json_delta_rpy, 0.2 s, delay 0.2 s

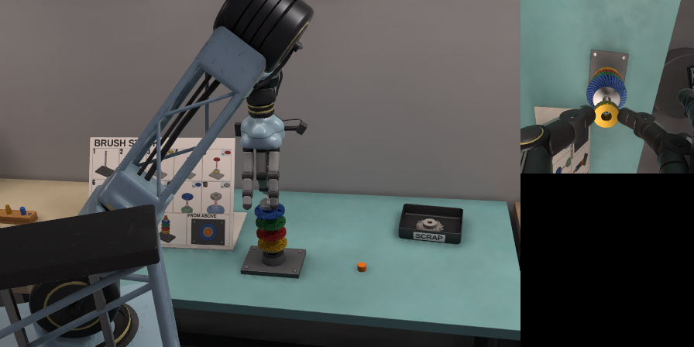R 521 -389 245, 0 0 -100, -94 34 0, 26, tips 0 -27 175, 30 94 176, 0 22 178, -30 103 174. Camera -808 -192 975, 88 -12 -47, -18 -98 -8

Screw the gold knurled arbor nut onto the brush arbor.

{"arm": {"position": {"x": 0.1, "y": 0.1, "z": -4.0}, "grip": 0.07}}
